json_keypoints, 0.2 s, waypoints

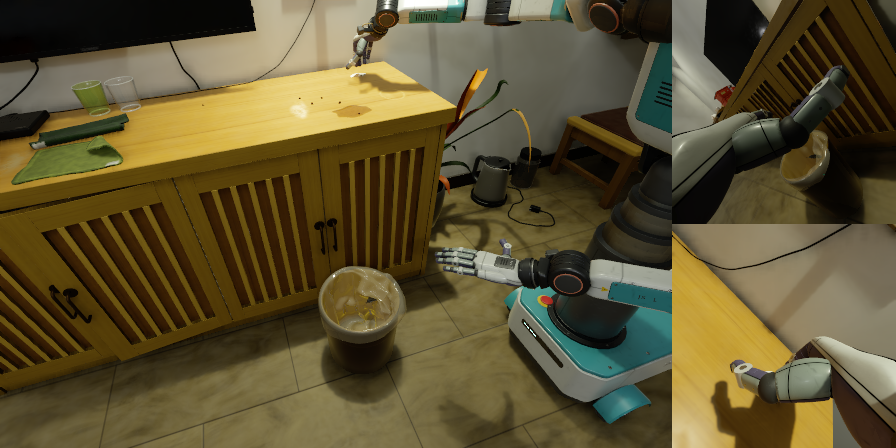R 377 -839 767, 3 -13 -99, 19 -97 13, 31, tips 80 28 103, 21 70 124, 4 78 127, -15 75 122, -28 73 108. L 377 -85 449, 29 -31 -90, -60 68 -43, 93, tips 117 -34 41, 26 -137 95, 4 -146 101, -17 -139 95, -39 -121 81. Camera 820 374 1120, -19 -75 -64, -95 29 -6
{"right": {"points": [373.4, -823.9, 886.2, 371.9, -814.1, 763.9, 381.4, -864.0, 770.5], "thumb": [80.1, 27.7, 102.9], "index": [21.3, 70.3, 123.5], "middle": [4.0, 77.6, 126.8], "ring": [-15.5, 74.9, 122.3], "little": [-27.6, 73.4, 107.7]}, "left": {"points": [342.3, -47.2, 557.1, 343.0, -46.7, 424.5, 410.9, -122.9, 472.5], "thumb": [117.2, -34.1, 41.4], "index": [26.2, -137.5, 95.4], "middle": [4.5, -146.2, 101.2], "ring": [-17.0, -139.3, 94.6], "little": [-38.6, -120.8, 80.7]}}

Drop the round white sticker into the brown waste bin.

{"right": {"points": [380.2, -837.3, 875.9, 378.5, -827.0, 754.0, 386.3, -873.6, 759.2], "thumb": [74.1, 28.7, 106.9], "index": [21.4, 69.3, 123.5], "middle": [4.0, 72.6, 125.8], "ring": [-14.5, 69.9, 121.3], "little": [-27.6, 69.4, 107.7]}, "left": {"points": [342.4, -47.3, 557.0, 342.9, -46.7, 424.3, 411.0, -123.1, 472.5], "thumb": [117.2, -34.2, 41.5], "index": [25.8, -137.4, 95.1], "middle": [4.5, -146.1, 101.3], "ring": [-17.0, -139.5, 94.8], "little": [-38.6, -120.8, 80.8]}}
